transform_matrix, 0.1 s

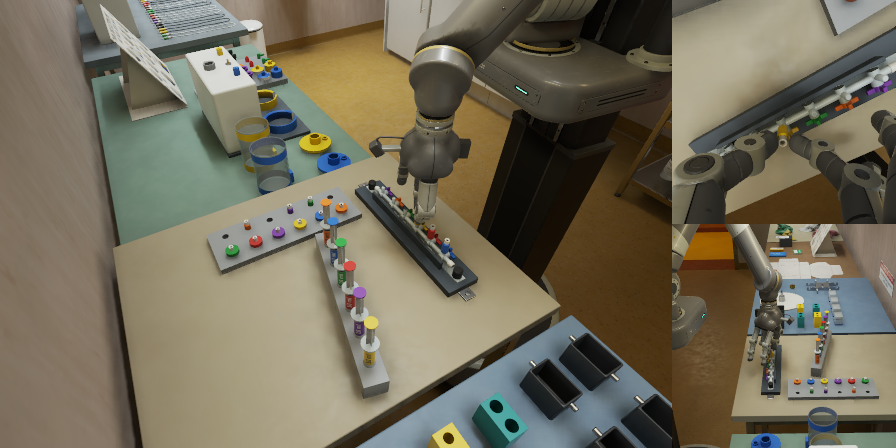R 401 163 89, 0 0 -100, -41 -91 0, 10, tips 0 -18 176, 30 95 176, 0 15 178, -30 96 176. Base. Camera 727 634 599, -22 -68 -70, -94 34 -4
matrix: 0.911 -0.413 0.004 0.401 -0.413 -0.911 0.002 0.163 0.003 -0.003 -1.000 0.089; gripper: 0.010; thumb: 0.000 -0.018 0.176; index: 0.030 0.095 0.176; middle: 0.000 0.015 0.178; ring: -0.030 0.096 0.176
base: 0.000 0.000 0.000

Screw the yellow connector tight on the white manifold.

matrix: 1.000 0.010 0.003 0.402 0.010 -1.000 0.003 0.164 0.003 -0.003 -1.000 0.091; gripper: 0.014; thumb: 0.000 -0.020 0.175; middle: 0.000 0.017 0.177
